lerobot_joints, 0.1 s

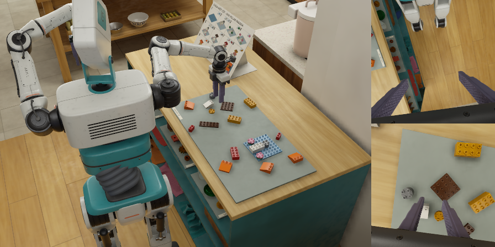R joints 94 6 108 91 85 72 -13, 349 -576 863, -1 0 -100, -99 -14 1, 45. L joints 128 6 -100 72 -53 97 -115, 440 -6 1171, 0 0 -100, 0 100 0, 128. Torso joints 372. Base. Camera -1179 69 2165, 71 -22 -67, -32 -95 -3
{"right_j1.pos": 94.4, "right_j2.pos": 5.5, "right_j3.pos": 107.8, "right_j4.pos": 90.8, "right_j5.pos": 85.1, "right_j6.pos": 71.7, "right_j7.pos": -13.1, "right_grip.pos": 36, "left_j1.pos": 127.5, "left_j2.pos": 6.1, "left_j3.pos": -100.1, "left_j4.pos": 71.9, "left_j5.pos": -52.9, "left_j6.pos": 96.7, "left_j7.pos": -115.4, "left_grip.pos": 100, "t1.pos": 372.0, "forward.pos": 0.0, "left.pos": 0.0, "turn_left.pos": 0.0}

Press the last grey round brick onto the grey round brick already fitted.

{"right_j1.pos": 93.4, "right_j2.pos": 4.8, "right_j3.pos": 107.8, "right_j4.pos": 83.6, "right_j5.pos": 84.2, "right_j6.pos": 72.5, "right_j7.pos": -5.3, "right_grip.pos": 36, "left_j1.pos": 127.5, "left_j2.pos": 6.2, "left_j3.pos": -100.1, "left_j4.pos": 71.9, "left_j5.pos": -52.9, "left_j6.pos": 96.7, "left_j7.pos": -115.4, "left_grip.pos": 100, "t1.pos": 372.0, "forward.pos": 0.1, "left.pos": 0.0, "turn_left.pos": 0.0}
